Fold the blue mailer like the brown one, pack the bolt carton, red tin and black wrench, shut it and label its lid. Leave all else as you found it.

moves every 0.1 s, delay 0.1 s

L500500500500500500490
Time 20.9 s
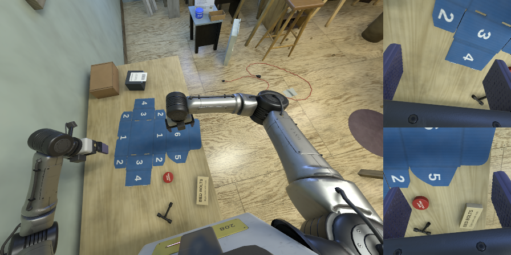C569 R487643307500600500597500525094e568602308 L393642275500600500597500525094e377626201

R501505499500493500500 L505505503500503500500e499498501
R503512497501482501500 L513512507500509500500e497495504
R504512497501482501500 L514512506500509500500e497495505
hold
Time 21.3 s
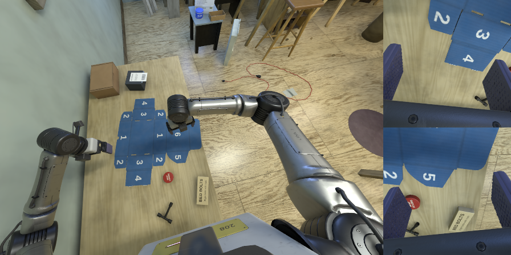C569 R488646306499600501592500540094e569603307 L397645277500600500599500517091e377625202

R500500500500498500500 L501501501
hold
hold
hold
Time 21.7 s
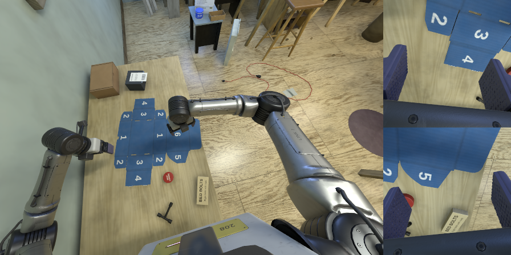C569 R488646306499600501590500544094e570603307 L398646277500600500599500515084e376625202

hold
R500502500500498500495 L502501501500502500486
R502510498501486501500 L511510505500508500500e497496505
R505518496501473501493 L521520510500514500473e495492511
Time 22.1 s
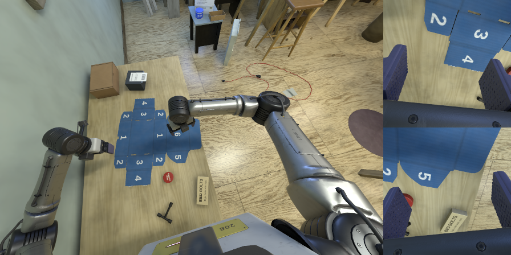C569 R488647306499600501588501547094e570603307 L399646278500600500599500513084e377625203

R507522494501466501500 L526524513500516500500e496491515
R507523494502464501496 L526524513500517500460e502498517
R506523495501465502500 L526524513500518500500e509507517
R506524494501465502500 L527525513500518500461
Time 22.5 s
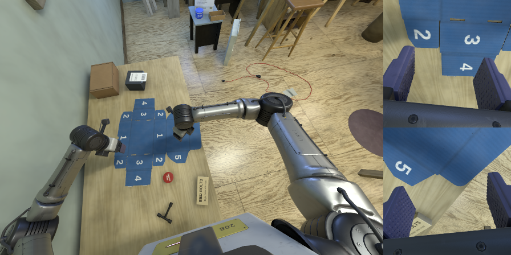C569 R491657303496600502555500584084e573604306 L409656283500600500599500488064e376622208

R507523494501465502500 L527524513500517500500
R506523494500464502495 L526524513500517500466
R505522494500465502500 L526523513500517499500
R506521494500467502500 L526523513501517499475
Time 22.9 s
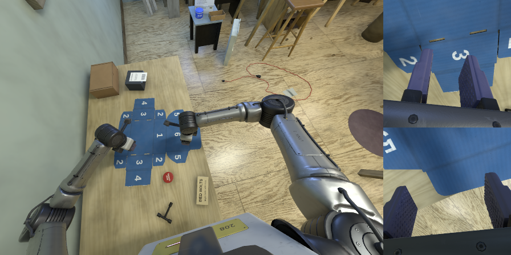C569 R493667301493600500505501600079e577605305 L421667289500600499593500463028e382627216

R506519495500470502500 L524522512501516500500
R505517496500473502497e501499500 L521519510500514500485
R504515496500478501500e500498501 L516515509500511500500
R502511497500483501500 L512511507500508500500
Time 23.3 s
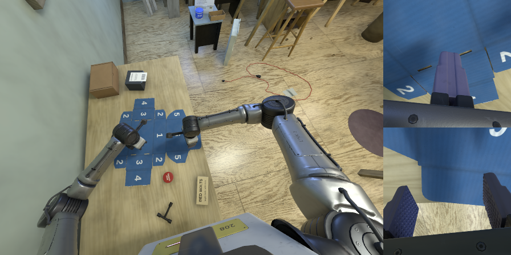C569 R496675298491600496462500593076e578606305 L431676294500600500582500443000e389632222

R501506498500491501500 L506506503500504500500
R501502499500497500500 L502502500
R500500500
hold
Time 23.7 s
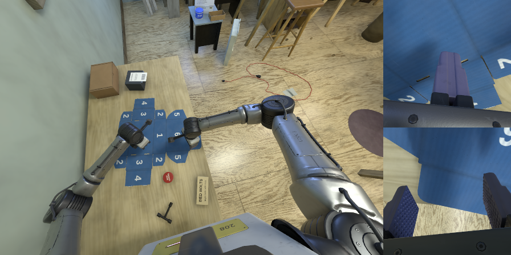C569 R496677298491599495451500587076e578606305 L433678295500600500579500438000e391633225

hold
hold
R500498500 L500498500
R500492500e500492500 L500493500e500492500
R500485500e500484500 L500485501e500484500
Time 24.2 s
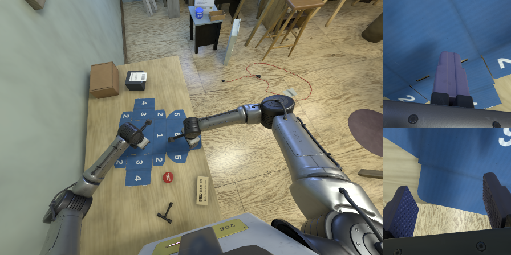C569 R496677298491599495452500588076e578606305 L433678295500600500579500439000e391633225

R500478501e500479500 L500478501e500479500
R500474500e501477501 L500474500e499478501
R500476500e501478501 L500476500e499478500
R500478500e500479500 L500478500e500479500
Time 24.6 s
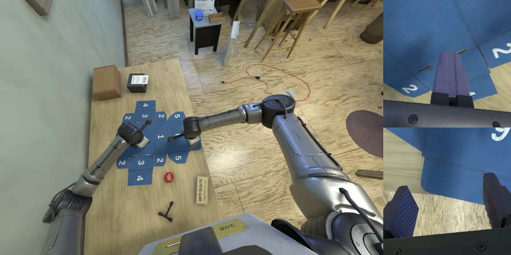C569 R496676298491599495452500588076e578605305 L433677295500600500579500439000e391632225

R500479500e500479500 L500479500e500479500
R500480499e500479500 L500480500e500479500
R500481500e500480500 L500480500e500479500
R500480500e500480500 L500480500e500480500
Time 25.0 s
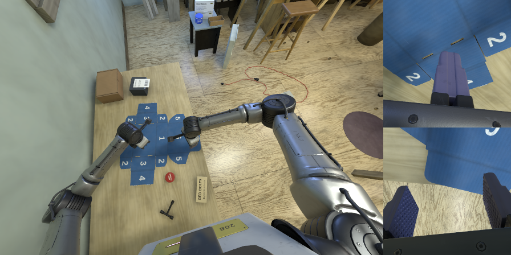C569 R496675298491599495452500588076e578605305 L433677295500600500579500439000e391632225

R500482500e500481500 L500482500e501481499
R500488500e499484499 L500488500e502483499
R500495500 L500495500
hold
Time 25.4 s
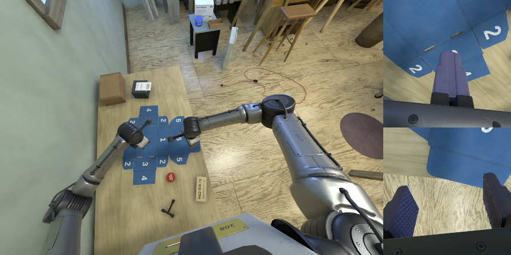C569 R496677298491599495452500588076e578606305 L433678295500600500579500439000e391633225

hold
hold
hold
B501500501
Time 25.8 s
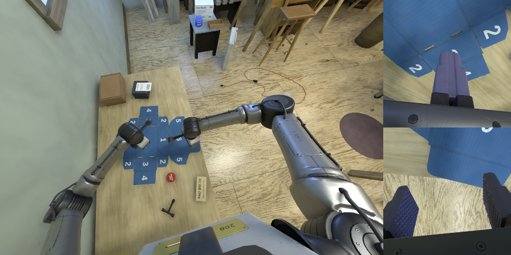C569 R496677298491599495452500588076e578606305 L433678295500600500579500439000e391633225

B506500508
B515500521
B525499536
B534498549
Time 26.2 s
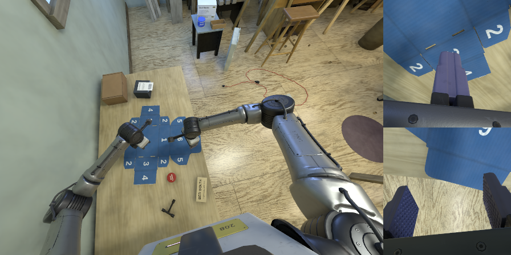C569 R496677298491599495452500588076e578606305 L433678295500600500579500439000e391632225

B542497559
B548495566
B551491571
B553488574
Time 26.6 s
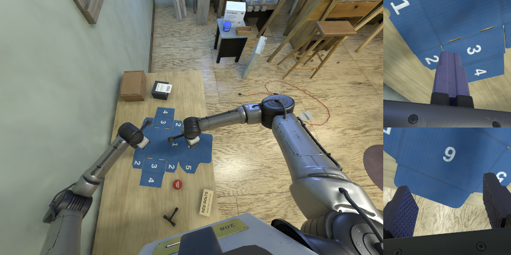C569 R496677298491599495452500588076e578606305 L433678295500600500579500439000e391633225

B551486574
B548484570
B542483564
B535484555
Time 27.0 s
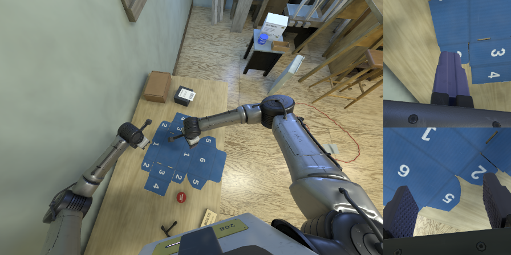C569 R496677298491599495452500588076e578606305 L433678295500600500579500439000e391633225

B527486544
B518489530
B510494516
hold
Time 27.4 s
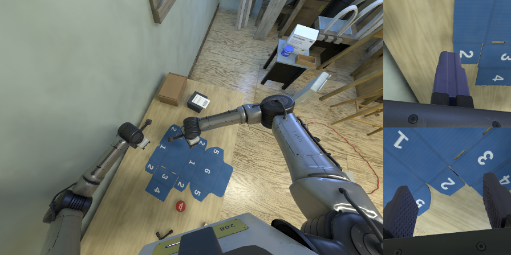C569 R496677298491599495452500588076e578606305 L433678295500600500579500439000e391633224

hold
hold
hold
hold
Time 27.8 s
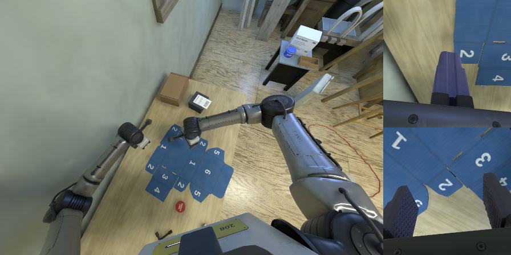C569 R496677298491599495452500588076e578606305 L433678295500600500579500439000e391633225

hold
hold
R494517497500498500500 L494517494500498500500
R488536496500497500500 L489535489500497500500
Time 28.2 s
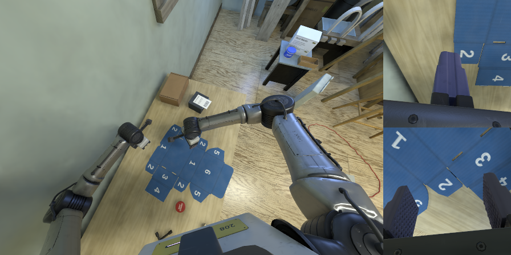C569 R496677298491599495452500588076e578606305 L433678295500600500579500439000e391633225

R489548494 L490548489
R496550497500499500500 L496550495
R502541501 L502541500
R502528502 L502529501
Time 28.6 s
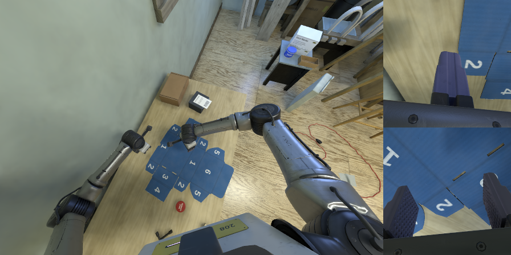C569 R492695296491599494449501586076e571616301 L430697292500600499580500441000e394637220

R500515500 L500514501
L499504500
hold
hold
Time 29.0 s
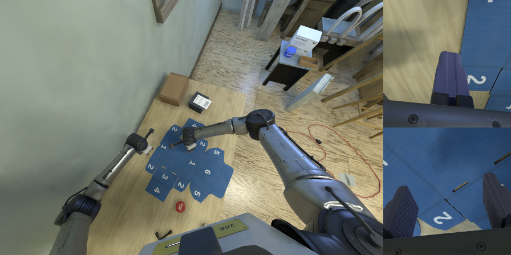C569 R493703296491599494449500586076e569620298 L430705292500600500580500441000e396639220

R500513501 L500513500
R500526500 L500526500
R500533499e489513491 L501533499
R501531499 L500531499
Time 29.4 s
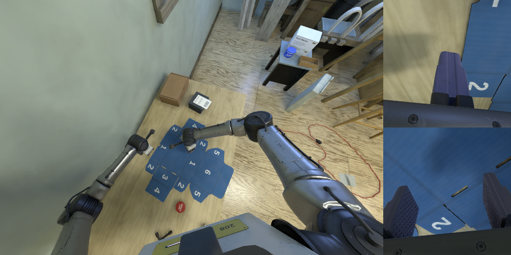C569 R493709297491599494449500586076e568622296 L430710292500600500581500441000e398640220

R500523501 L500523501
R500515500 L500514501
R500507500 L500506500
R500506500 L500506500
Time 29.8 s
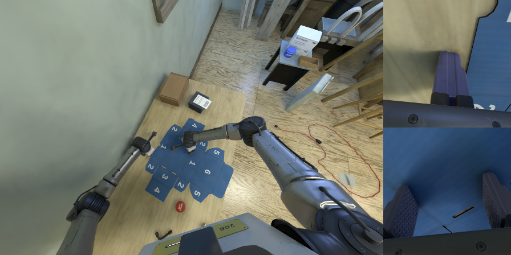C569 R493718297491599495449500586075e564626293 L430719292500600500580500441000e402642221

hold
hold
R500507500 L502503499
R500509500 L503500498
L506500497
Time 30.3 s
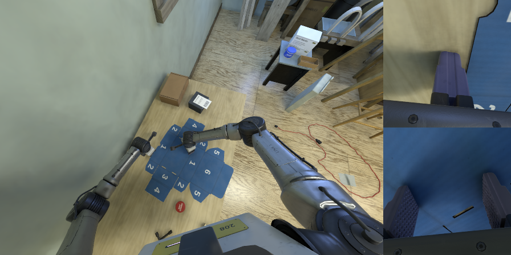C569 R493718297492600495449500586075e564627293 L430719292500600500581500441000e402643221

L508499496
L509499495
L507499496
L505498497503500497500
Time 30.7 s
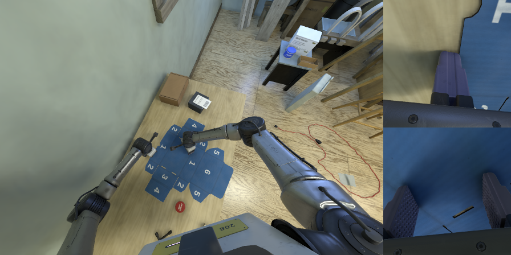C569 R493718297492600495449500586075e564626293 L432719290500600500581500441000e403643220

L505498497505500492500
L505497497505499487500
L505497498504497484500
L506497497502492482500
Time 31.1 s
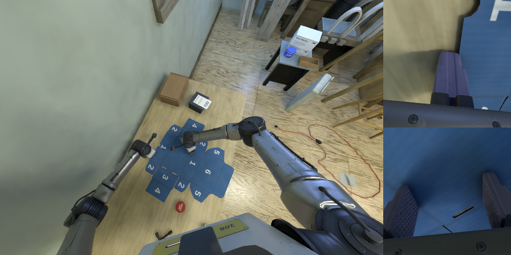C569 R493718297492600495448500586075e564626293 L433718290509599506581496442000e400643216

L506496497499488481500
L506494497495486481500
L505493498493487482536
L506490497492492483500
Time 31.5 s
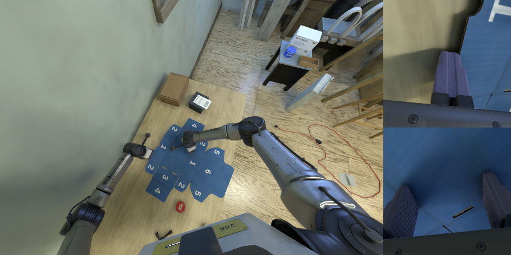C569 R493718297492600495448500586075e564626293 L434717289533594508586474456000e399643212

L509487496493498484500
L512484495493502487500
L516483493492504491500
L522486490490509497500
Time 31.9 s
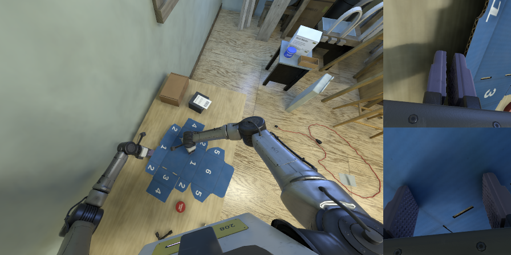C569 R493718297493600495448500585075e564626293 L435712288551586501581452465012e398643212

L526490488488513502500
L527493487489512504500
L528497486492510504500
L530504483
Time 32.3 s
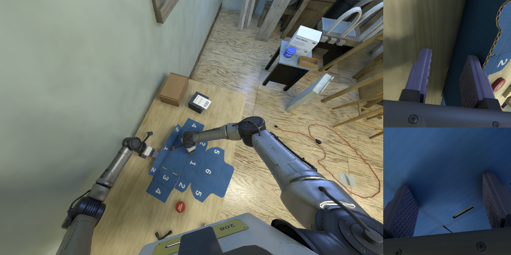C569 R493718297492600495448500585075e564626293 L444707283549585480575447460036e400642218

L527508484499502502500
L510501493503500507500
L488490504507500513500
L474483512509500518500
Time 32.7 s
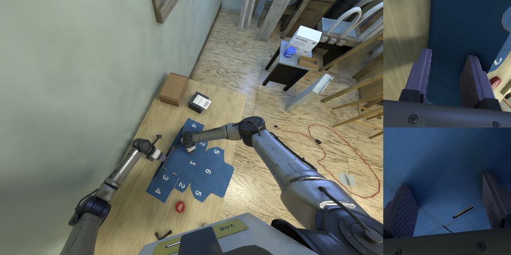C569 R493718297492600495448500585075e563626293 L453708279543587476576451458036e403644217

L472482514510501520500
L482480510510501519500
L493479503509500516500
L499485500506500509500
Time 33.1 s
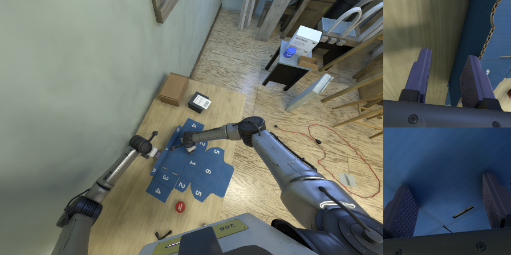C569 R493718297492600495448500585075e564626293 L444701284517598490585480452036e397640218

hold
hold
hold
hold
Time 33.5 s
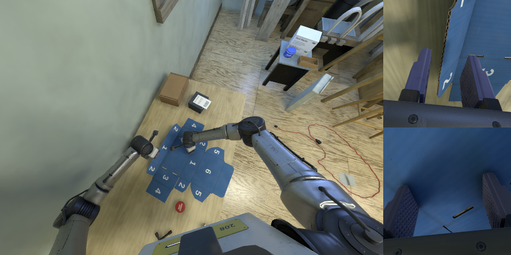C569 R493718297492600495448500586075e564626293 L444697284509599495587489451036e395639218

hold
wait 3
R500489499 L496506499500498500497
R500468499 L495513498499497499497
R499446501 L499520498496498493500
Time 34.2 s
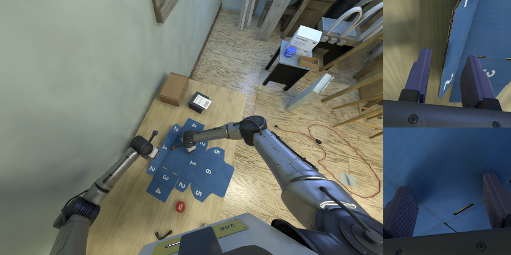C569 R493714296492600495448500586076e565626294 L442698284510599495588489453034e396639218

R501441501e516470519 L504525498492500485491
R500460501 L511526494487500475500
R500486500 L516522491485500471485
R500499498 L512513493490500480500
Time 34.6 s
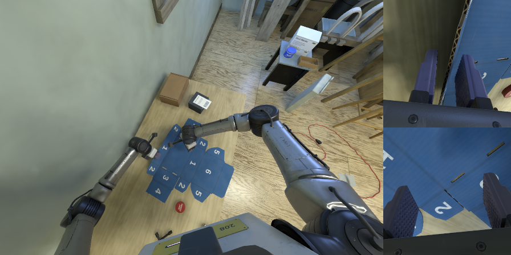C569 R493696297491599495449500586076e571616301 L445709282536591480581459458020e399642217

hold
hold
hold
hold
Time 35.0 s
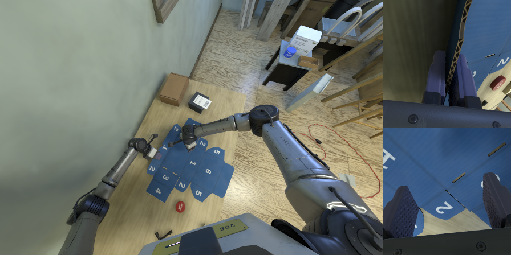C569 R493696297491599495449500586076e571616301 L448711281547585475575447460009e402643219

hold
hold
L500500500500500501491
L501500499501500503500
L503499498506500510500
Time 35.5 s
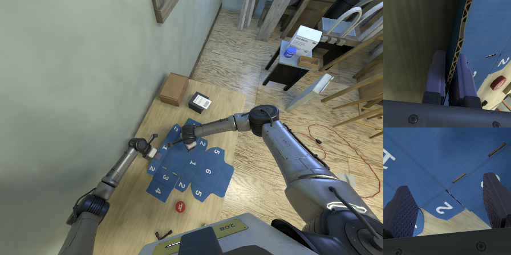C569 R493696297491599495449500586076e571616301 L448711281546585475575448460009e402643219

L506498497510500518500
L507498496510500519500
L505499496509500518500
L506500496509500519500
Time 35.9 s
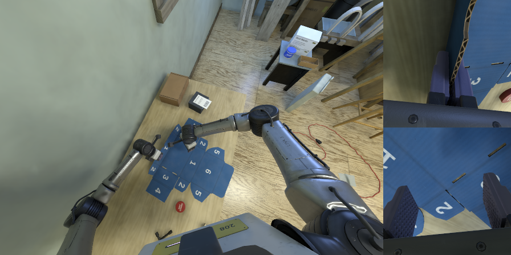C569 R493696297491599495449500586076e571616301 L450710280527595486584469455003e401643216

L506500496510500520500
L506501496509500517500
L505501498506499513500
L502501502503494508500
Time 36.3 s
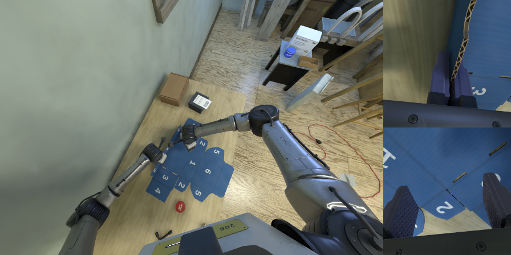C569 R493696297491599495449500586076e571616301 L452709278503600499589497454003e403645215

L500501507501488503500
L502501511500480501500
L506501511500475500500
L514501506500473500500e519509503
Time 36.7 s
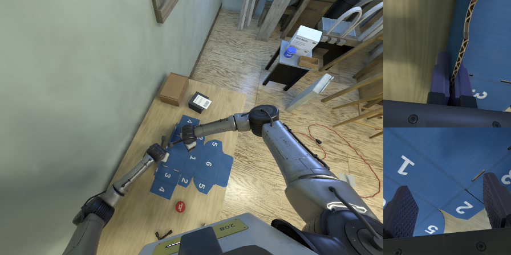C569 R493696297491599495449500586076e571616301 L453709281493600502595507470003e407647216

L520501499500473500500
L527501488500474501500
L532501476500474500500
L534501464500473500500
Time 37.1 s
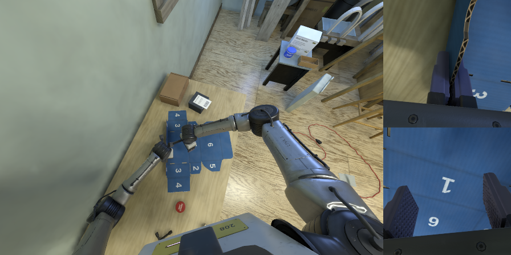C569 R493695297491599495449500586076e571616301 L461709280493600499599507510003e416652215

L531501457500473500500
L526501452500474500500
L523501449500474500500
L523501449500474501500e519505454
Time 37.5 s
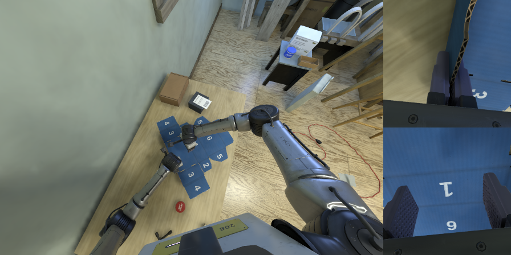C569 R493696297491599495449500586076e571616301 L474709263495600497587506549003e426658200

L525501453500474501500e522503457
L526501463500474500500e527502464
L527501473499474500500e531501471
L528501487499474500500e535501482
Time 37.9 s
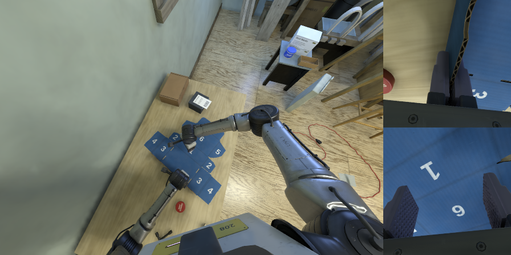C569 R493696297491599494449500586076e571616301 L484709244496600495560506579003e436659181

L528501497500474500500e537501490
L523501503500479500500e531500496
L517501503502485500500
R500500500 L508502498515492497500
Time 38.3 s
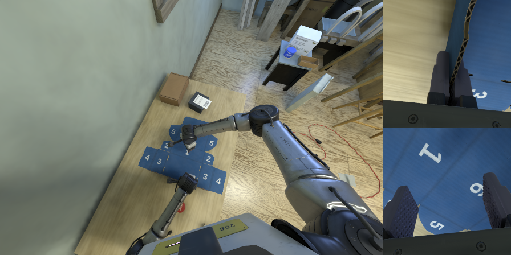C569 R493696297491599495449500586076e571616301 L495709240498600493528507596003e451659175

L501503492529497494500
L496504487533500494500e467486454
L496504487529501495527e471485463
L498504493521501496500
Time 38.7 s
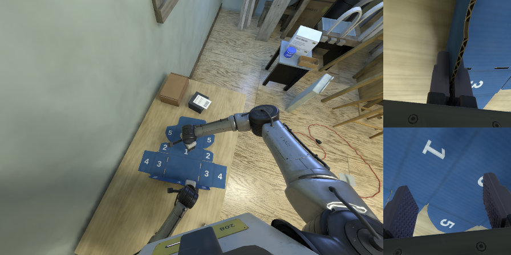C569 R493696297491599494449500586076e571616301 L497709238506596527519472594003e445656161

L500501495511501498500
L499490494496501501500
L498476491484500504500
L497462492475500506500e518508514
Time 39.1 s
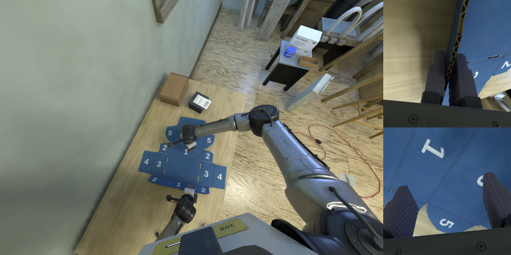C569 R493696297491599495449500586076e571616301 L496709235509590542518457588014e440652154

L496456494471502506509e523511524
L484468509481506503500e505511528
L469487526495511500504
L454497538503515498500
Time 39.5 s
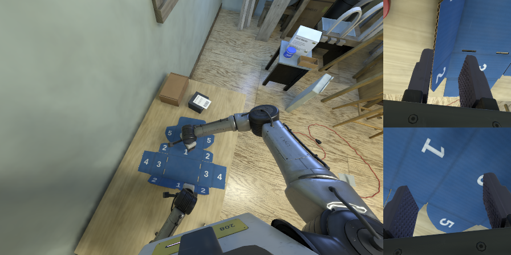C569 R493696297491599495449500586076e571616301 L493693234504599511523489597032e446656162

R499500496500501500492 L449497544505517497503
R501499477501508499500 L449496546506517496500e449497533
R503499454502515498482 L450497545506517496504e449493532
R503500434502520497500 L449498543505517496500e452489531
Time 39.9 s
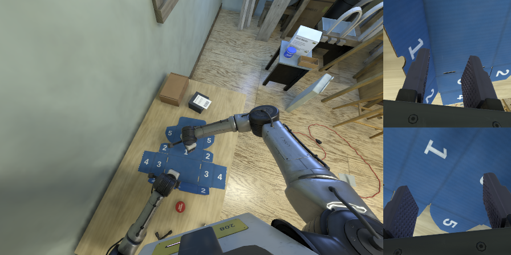C569 R493695293492600496453500588076e572617300 L473692252511598515544481588039e427656175

R504500426503524497475 L449497544505517496503
R504499424503525497500 L449496545506517496500
R504498426503525497484 L451497544506516496500
R503498431502523497500 L455497540505515497500
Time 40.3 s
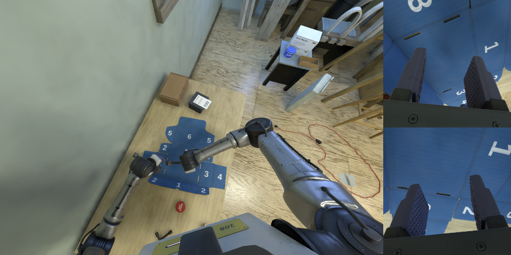C569 R494695263495600502484497599047e571629291 L451690272521596519564472572046e408651188

R503499439502521498495e487531466 L460497536505514497504
R503499452502517498500 L468498529504511498500
R503499464501512498500 L475499522503508498500
R502500480501506499500 L487499511
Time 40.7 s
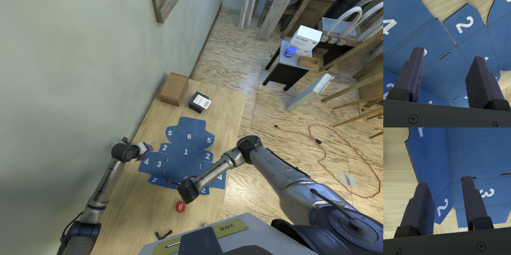C569 R495694237500600506515494599034e565643276 L434689287529593521575464555050e398645199

R501500493 L496500503501501500500
hold
R500500501499500500500
hold
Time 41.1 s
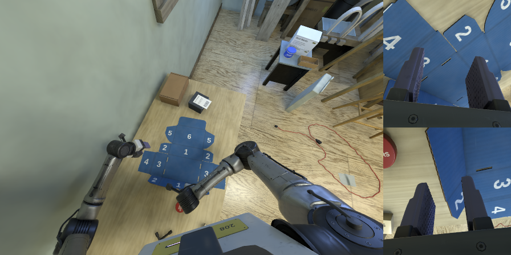C569 R496694231501600507520492598034e564646272 L430689290531593521577462552050e396644201

hold
hold
L501500500
L502500500
hold
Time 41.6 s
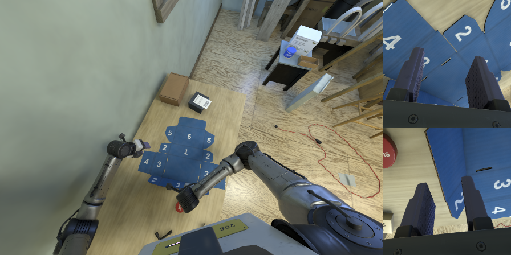C569 R496694232501600507521493598034e564645272 L431689290531593521577463552050e397644201

hold
hold
R499508500502500499500
R497517501505499499500
